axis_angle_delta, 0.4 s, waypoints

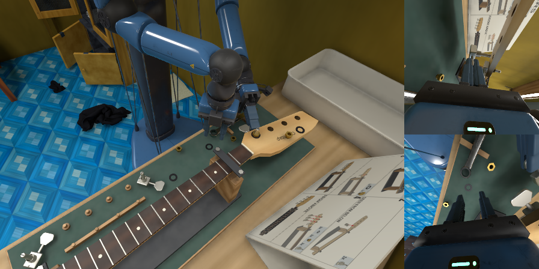R 427 -131 92, 0 0 -100, 83 56 0, 35. L 485 -22 90, 82 -51 -27, 23 -14 96, 4. Base. Camera 697 -456 605, -44 44 -78, 66 75 6

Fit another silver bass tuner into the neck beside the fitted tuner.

right position: -0.8 -0.5 -2.4; rotation: -0.02 -0.08 1.00 2.5
left position: 0.6 -0.4 1.2; rotation: -0.51 -0.86 0.00 7.0; gripper: 0.0
base: 0.0 0.0 0.0
